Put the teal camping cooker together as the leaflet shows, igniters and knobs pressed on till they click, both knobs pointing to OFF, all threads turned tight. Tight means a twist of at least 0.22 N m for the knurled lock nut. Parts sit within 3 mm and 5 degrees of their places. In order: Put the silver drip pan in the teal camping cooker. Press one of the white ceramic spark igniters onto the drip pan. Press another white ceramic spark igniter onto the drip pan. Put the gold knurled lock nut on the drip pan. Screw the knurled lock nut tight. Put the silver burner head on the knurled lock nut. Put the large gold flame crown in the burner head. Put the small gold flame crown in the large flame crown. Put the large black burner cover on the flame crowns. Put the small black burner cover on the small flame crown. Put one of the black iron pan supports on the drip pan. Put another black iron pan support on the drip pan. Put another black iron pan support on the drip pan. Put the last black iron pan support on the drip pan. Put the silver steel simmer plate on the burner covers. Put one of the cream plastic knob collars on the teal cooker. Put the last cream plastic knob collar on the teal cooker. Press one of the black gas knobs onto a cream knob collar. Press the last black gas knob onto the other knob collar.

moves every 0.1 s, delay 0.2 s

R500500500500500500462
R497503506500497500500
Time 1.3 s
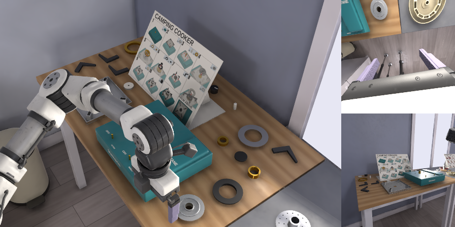C544 R488695384500600500564500423110e428663446

R492507517500492500500
R488510524500489500500
R487510527500488500500
R485512530500486500500e469503515
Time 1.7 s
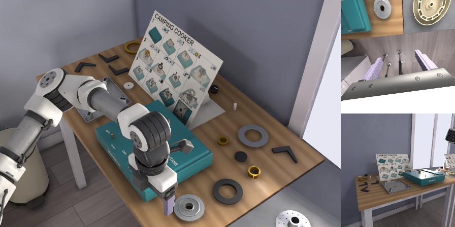C544 R486697388500600500569500428081e426664448

R483514536500483500500e457493514
R481516540500482500500e453493513
R480516541500482500500
R480517541500481500500
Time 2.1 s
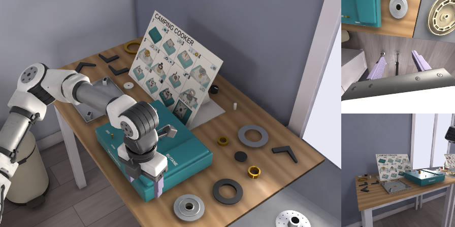C544 R478703404500600500585500447072e407664455

R480517541500481500500
R480517541500481500500
R480517541500481500500
R480517541500481500500
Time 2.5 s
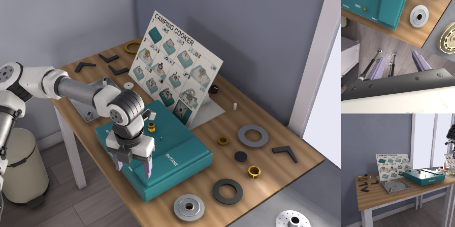C544 R470710421500600499596499472072e389668459

R480516541500481501500
R480516541501481501500
R481517541501481500500
R480517541500481500500
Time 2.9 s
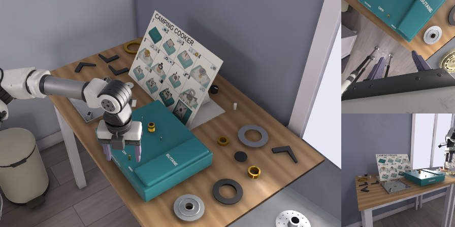C544 R461717438500600499600500499072e375672460

R480517541500481500500
R480516541500481500500
R480517541501482500500
R480517541501481500500
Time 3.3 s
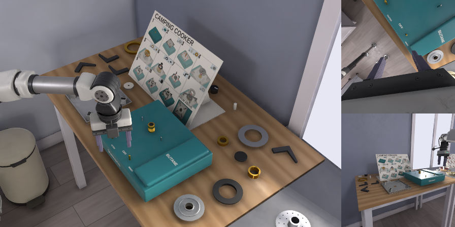C544 R453724455500600499596500527072e363676458

R481517540500481500500
R481516540500481500500
R480516541501481500500
R480517541501481501500
